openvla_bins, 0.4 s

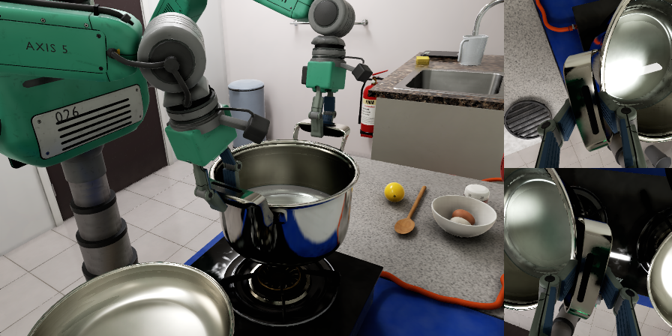R -39 40 547, 23 79 57, -56 59 -58, 22. L 140 -75 762, -5 97 23, -59 16 -79, 22. Base. Camera 621, -5 -90 -44

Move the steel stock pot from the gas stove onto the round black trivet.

141 91 187 128 128 128 0 141 91 188 128 128 128 27 128 128 128
